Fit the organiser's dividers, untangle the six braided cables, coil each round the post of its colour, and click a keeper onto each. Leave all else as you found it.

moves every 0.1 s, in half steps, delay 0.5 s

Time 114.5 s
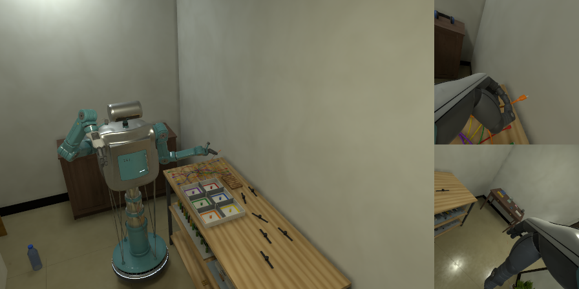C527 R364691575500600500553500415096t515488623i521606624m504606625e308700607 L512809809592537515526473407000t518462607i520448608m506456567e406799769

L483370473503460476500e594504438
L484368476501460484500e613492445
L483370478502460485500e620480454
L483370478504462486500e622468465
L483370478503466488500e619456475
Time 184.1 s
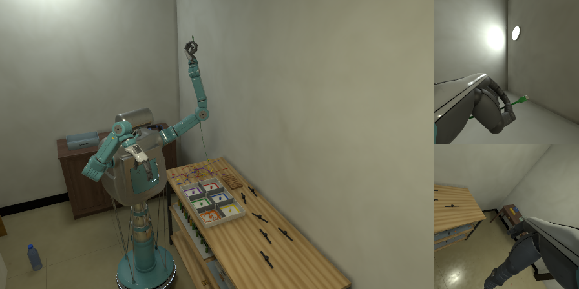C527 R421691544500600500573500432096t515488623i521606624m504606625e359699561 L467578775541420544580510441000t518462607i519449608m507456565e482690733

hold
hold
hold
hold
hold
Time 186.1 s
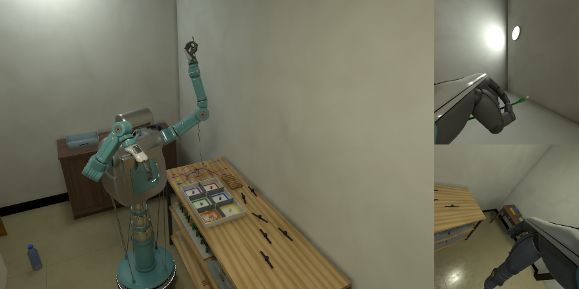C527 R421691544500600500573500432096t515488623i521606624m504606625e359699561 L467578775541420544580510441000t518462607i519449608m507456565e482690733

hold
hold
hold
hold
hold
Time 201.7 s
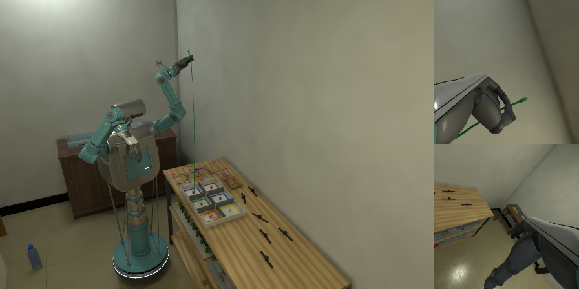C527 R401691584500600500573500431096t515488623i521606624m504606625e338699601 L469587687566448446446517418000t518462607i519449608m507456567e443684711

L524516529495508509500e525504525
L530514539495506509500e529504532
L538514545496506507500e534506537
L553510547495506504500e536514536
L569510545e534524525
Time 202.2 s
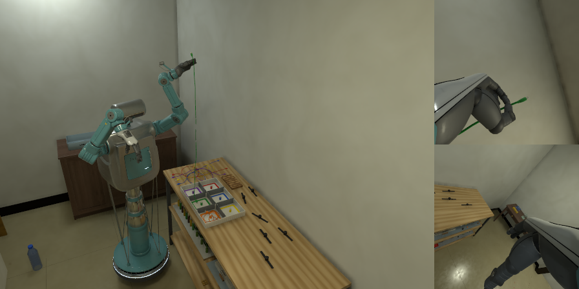C527 R401691584500600500573500431096t515488623i521606624m504606625e338699601 L473592691567449445441509420000t518462607i519449608m507456567e447687712

L582510534498504499500e532530520
L591514521499502497500e533534523
L590518511500502496500
L584520505501504494500
L570526501503506495500
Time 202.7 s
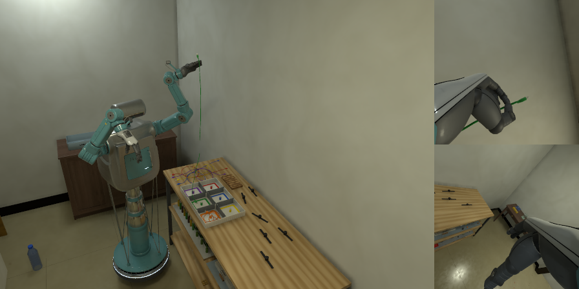C527 R400691584500600500573500431096t515488623i521606624m504606625e338699601 L482595701566451444436502423000t518462607i519449608m507456567e455689721

L559532499503508495500
L550536495505510496500
L546542491507514497500
L544546478507518500500
L547552461506520501500
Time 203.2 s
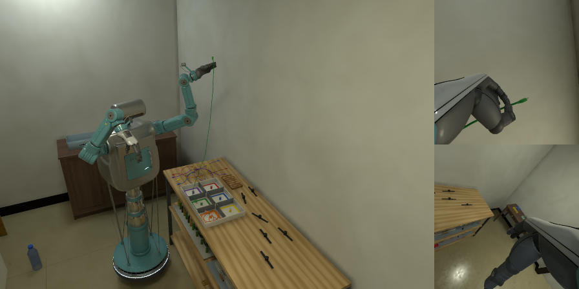C527 R401691584500600500573500431096t515488623i521606624m504606625e338700601 L503599706563449442434504425000t518462607i519449608m507456567e463697726

L546556429508524502500e510542499
L543560404510530504500e506536494
L527560380510534504500
L508560364511538502500
L482558350511544502500
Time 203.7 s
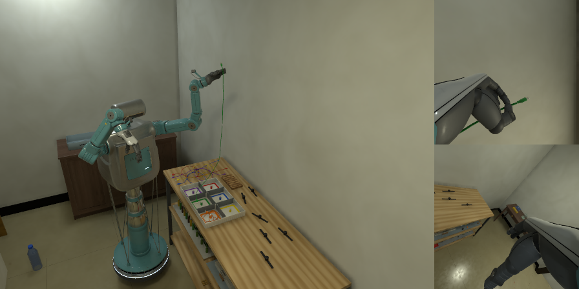C527 R401691584500600500573500431096t515488623i521606624m504606625e338700601 L517609704555450433426509433000t518462607i519449608m507456567e469708730

L457558349509548501500e485528463
L425554355507552500500e486528466
L400552368506556499500e487532468
L373548389501562498500e487540471
L352546412499566497500i501504497e489548479
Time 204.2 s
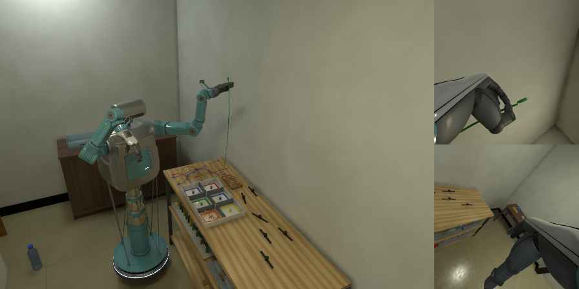C527 R401691584500600500573500431096t515488623i521606624m504606625e338700601 L524626674532458415409512460000t518462607i519449608m507456567e469718724

L337544444497570498500t500495497i501505497m500500499e495552490
L327544476495572497500m500500498
L330546513492572498500
L335546544492572498500
L349548578494570499500m500499499
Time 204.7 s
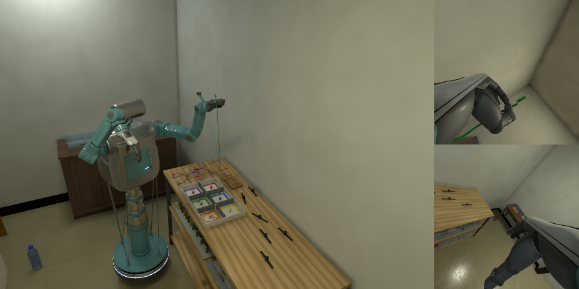C527 R401691584500600500573500431096t515488623i521606624m504606625e338699601 L503639641492462408401513503000t518462607i519449608m507456567e466725717

L365548605494566499500
L389550631493560496500
L413550649494554494500
L445544647496546491500
L469536631496538488500
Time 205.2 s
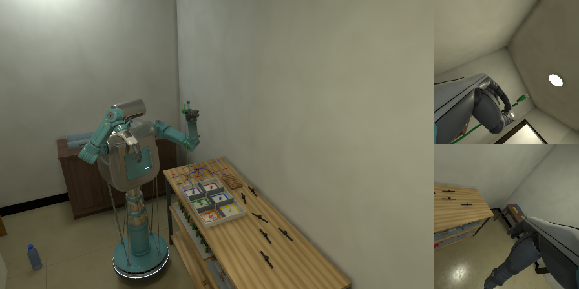C527 R400691584500600500573500431096t515488623i521606624m504606625e338699601 L454652640436457436425516564000t518462607i519449608m507456566e464745718

L487526598497528486500
L497516562498518485500
L501508529498510487500
L501502510i501504497
Lt500496498i501503498m500501501
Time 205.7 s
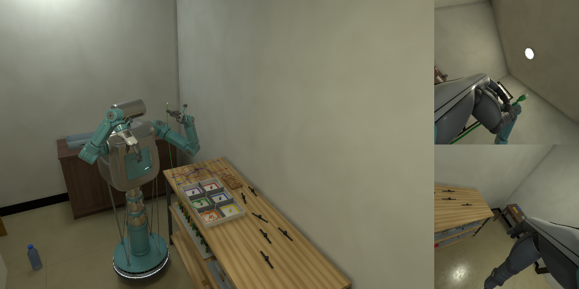C527 R400691584500600500573500431096t515488623i521606624m504606625e338699601 L431663671415457471460520589000t518462607i519449608m507455565e465758729

Lm500501502
hold
Lm500500502
hold
hold
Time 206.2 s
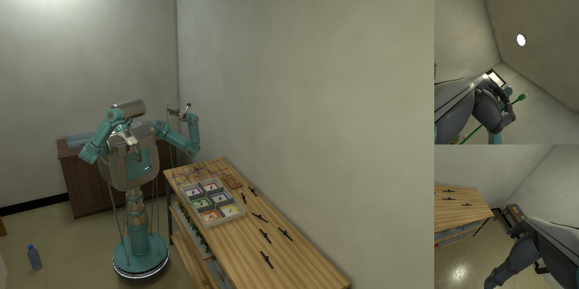C527 R401691584500600500573500431096t515488623i521606624m504606625e338700601 L429667686408465485475525594000t518462607i519449608m507455565e465762734

hold
hold
hold
hold
hold
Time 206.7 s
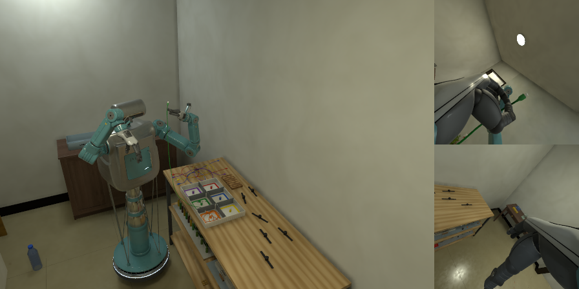C527 R400691584500600500573500431096t515488623i521606624m504606625e338700601 L429667686408465485475525594000t518462607i520449608m507456567e465762734

hold
hold
hold
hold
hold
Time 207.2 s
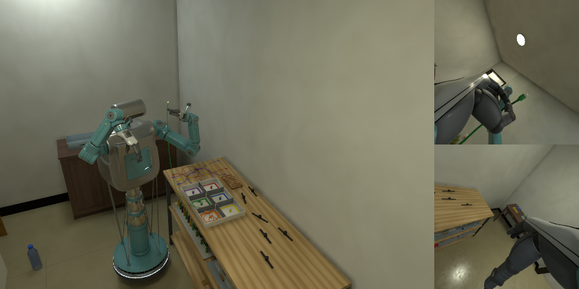C527 R400691584500600500573500431096t515488623i521606624m504606625e338699601 L429667686408465485475525594000t518462607i520449608m507456568e465762734

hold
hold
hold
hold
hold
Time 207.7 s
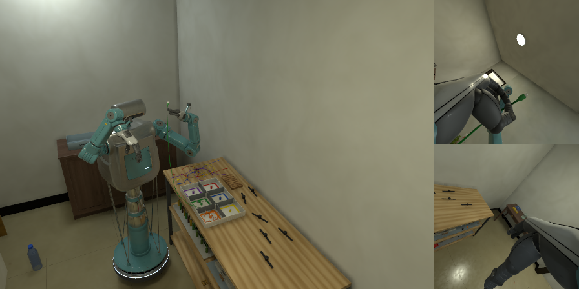C527 R400691584500600500573500431096t515488623i521606624m504606625e338699601 L429667686408465485475525594000t518462607i520449608m507456568e465762734

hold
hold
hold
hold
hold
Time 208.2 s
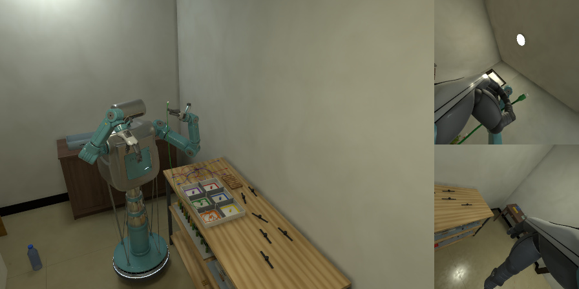C527 R400691584500600500573500431096t515488623i521606624m504606625e338699601 L429667686408465485475525594000t518462607i520449608m507456568e465762734

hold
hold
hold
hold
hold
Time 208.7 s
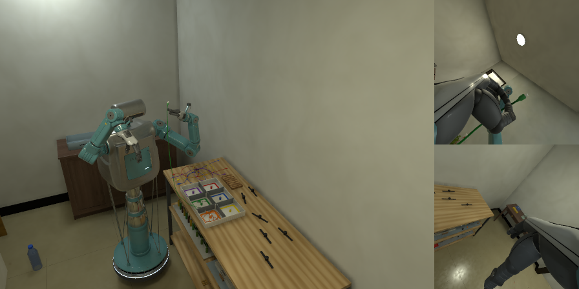C527 R400691584500600500573500431096t515488623i521606624m504606625e338699601 L429667686408465485475525594000t518462607i520449608m507456568e465762734

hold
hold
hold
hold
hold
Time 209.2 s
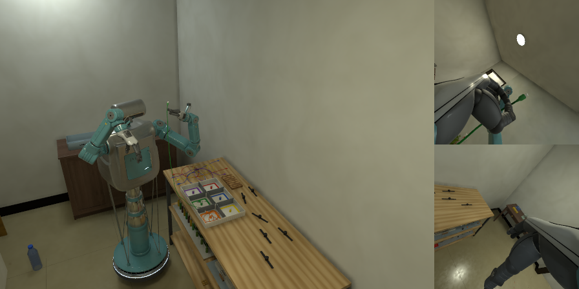C527 R400691584500600500573500431096t515488623i521606624m504606625e338699601 L429667686408465485475525594000t518462607i520449608m507456568e465762734

L501504517500500496500
L508510540501498491500
L523520577504492490500
L541530610504486493500
L567538635506480499500
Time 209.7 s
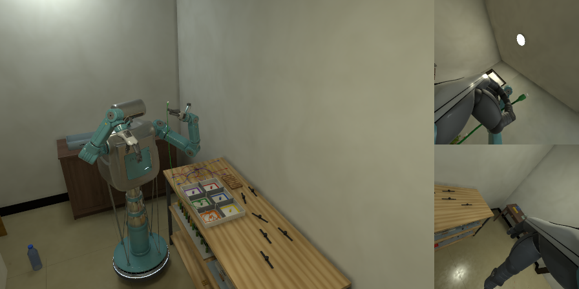C527 R400691584500600500573500431096t515488623i521606624m504606625e338699601 L429667686408465485475525594000t518462607i520449608m507456568e465762734

L595544643508474502500e484538605
L620546633508468510500i500504498e477534594
L640546612508462517500i500504497e475528579
L659548586507458523500t500495497m500500499
L672548561506456529500i501505497m500500498
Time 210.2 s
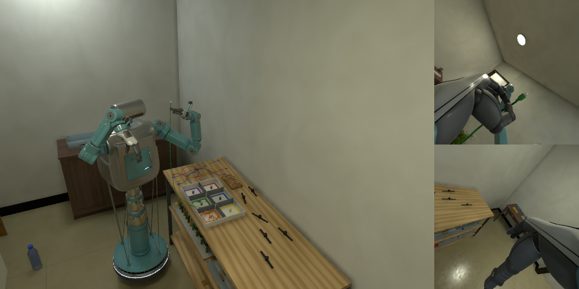C527 R400691583500600500573500431096t515488623i521606624m504606625e338700601 L433671700407470479471524593000t518462607i520449608m507456568e467764746

L683550528502456534500
L689550494500456535500m500500498
L693552450499456537500
L692552409497458536500
L674552363496466533500
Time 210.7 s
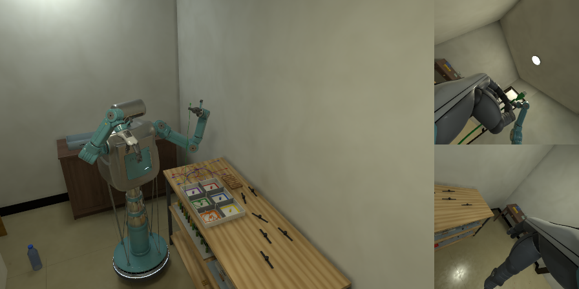C527 R400691584500600500573500431096t515488623i521606624m504606625e338700601 L465682730422463450442513581000t518462607i519449608m507456567e461772769

L648552324497472528500
L605552287500480523500
L561552267503488518500
L506550262506500513500
L457548269509508508500
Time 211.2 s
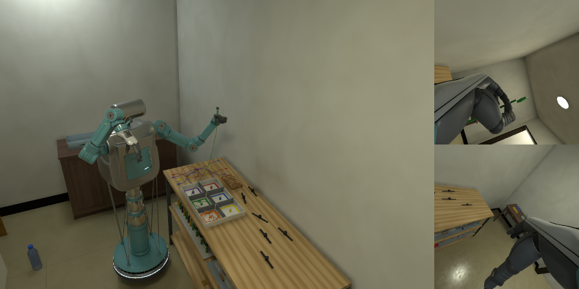C527 R400691584500600500573500431096t515488623i521606624m504606625e338700601 L519695722463443427415490551000t518462607i519449608m507456565e463771764

L411548293513518501500
L379548322514526497500
L353548361512532491500e465526465
L335550394511538486500e472534492
L322550431509544482500e477540514
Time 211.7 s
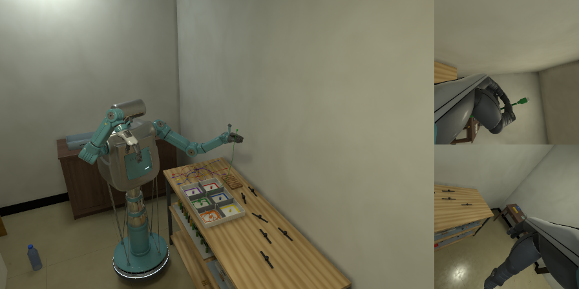C527 R401691584500600500573500431096t515488623i521606624m504606625e338699601 L538706674479438424413477543000t518462607i519449608m507456565e465766739

L312550462504550479500e474546519
L309550502500552477500
L308548537494554475500
L317546576490554475500
L334546607486554477500
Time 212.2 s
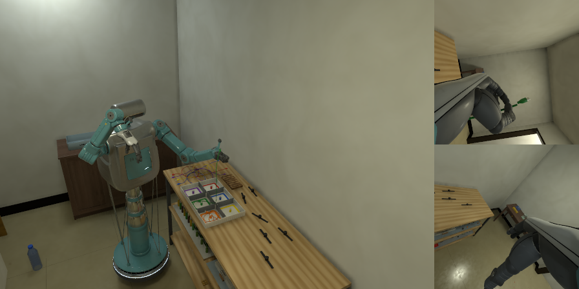C527 R400691583500600500573500431096t515488623i521606624m504606625e338699601 L507719632458448426424476560000t518462607i519449608m507456565e456770724

L360548639483550482500
L391546663481544486500
L428546681479534489500
L464544692478524494500e438534617
L505544694482512498500e434522619
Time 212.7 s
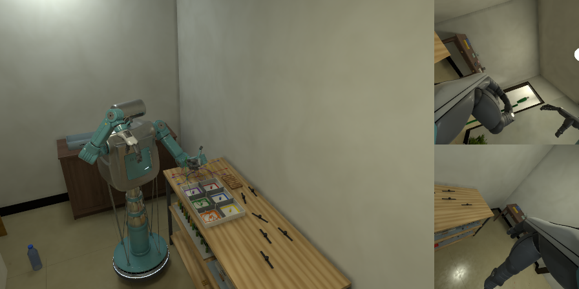C527 R400691584500600500573500431096t515488623i521606624m504606625e338700601 L457732635422459453453489588000t518462607i519449608m507456565e446785732

L539544688485498502500e438508617
L572544673489480507500e444496606
L599544660490464513500
L624546642492448516500
L643548623495438520500
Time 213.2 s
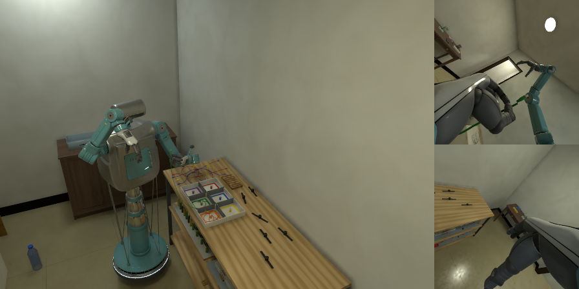C527 R400691584500600500573500431096t515488623i521606624m504606625e338699601 L432744678408464487483508598000t518462607i519449608m507456565e431798758

L664550596494428525500
L679552568493422526500
L690554527493420526500
L689552490492420528500
L665544456492426528500
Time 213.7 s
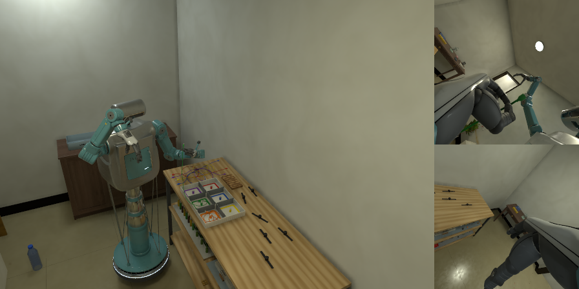C527 R400691584500600500573500431096t515488623i521606624m504606625e338699601 L451755720416456469459514590000t518462607i519449608m507456565e416798783

L630538437494434529500e510516415
L587526443497444528500e487516438
L550516460499456528500
L523508479498474518500
Li501504497
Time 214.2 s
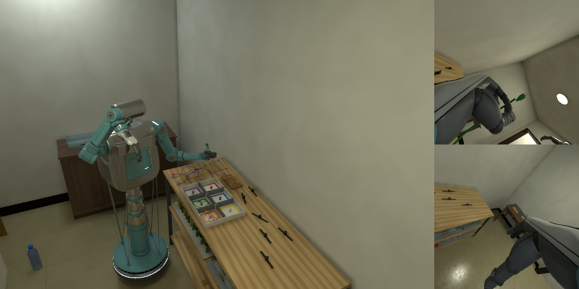C527 R400691584500600500573500431096t515488623i521606624m504606625e338700601 L498768732463439430410503544000t518462607i519450608m507456565e421798776

L503500499501496503500t500496498i501503498m500500501
L502500501m499500502
hold
Lm500500502
hold
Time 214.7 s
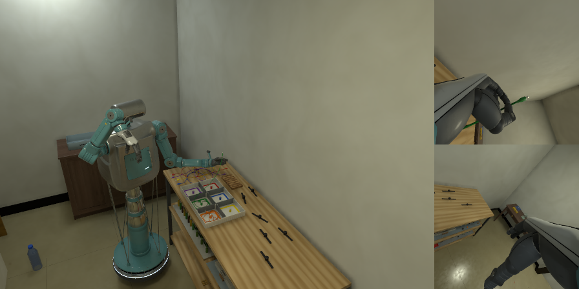C527 R400691584500600500573500431096t515488623i521606624m504606625e338700601 L520773721508433426401483504000t518462607i519450608m507456565e420802761

hold
hold
hold
hold
hold
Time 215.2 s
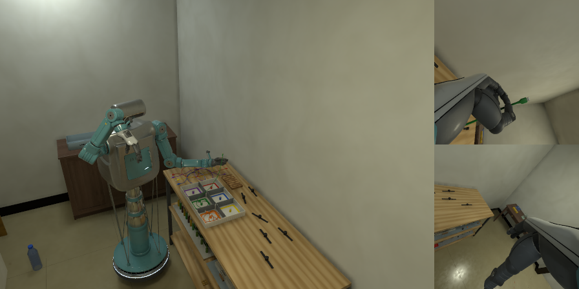C527 R400691584500600500573500431096t515488623i521606624m504606625e338700601 L520773721511434426402482502000t518462607i520449608m506456567e419802761

hold
hold
hold
hold
hold
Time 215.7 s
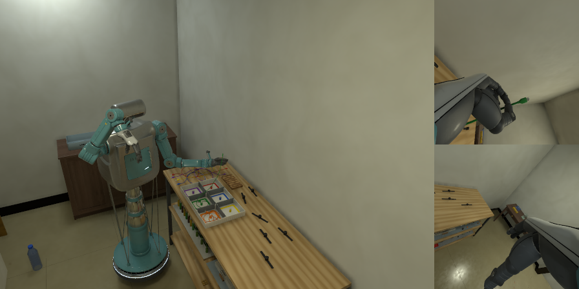C527 R400691584500600500573500431096t515488623i521606624m504606625e338700601 L520773721511434426402482502000t518462607i520449608m507456568e419802761

hold
L511504486502496508500
L525510466505492519500
L542518432510496522500
L554528397512504522500
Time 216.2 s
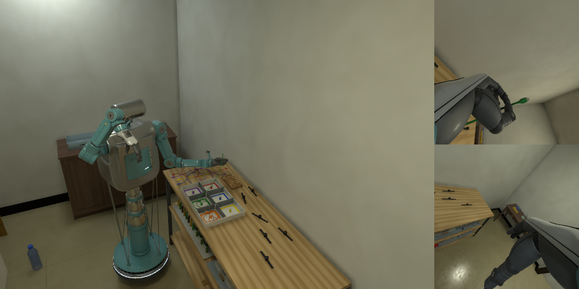C527 R400691584500600500573500431096t515488623i521606624m504606625e338700601 L520773721511434426402482502000t518462607i520449608m507456568e419802761

L553538357516512519500
L536544327519518519500
L502546313520526517500i500504498
L467546313520532517500e550468449
L429546322521538515500t500495497i501505497m500500499
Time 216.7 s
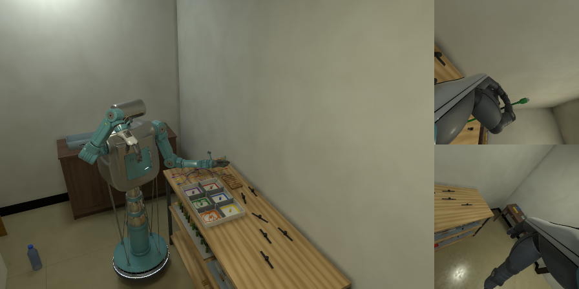C527 R400691584500600500573500431096t515488623i521606624m504606625e338700601 L526776714519438424404472498000t518462607i520449608m507456568e422802760

L396548340522542514500m500500498
L366550371522546514500
L347548401520546513500m500500498
L339552445517546515500
L342552483513544517500e497510559
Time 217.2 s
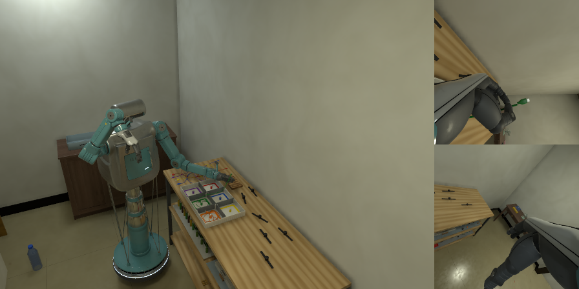C527 R400691584500600500573500431096t515488623i521606624m504606625e338699601 L529788666510454412411456513000t518462607i519449608m507456568e439793744

L357554518511540523500
L374552545511534528500
L389550573514526534500
L402548595520518536500
L419544624533512534500
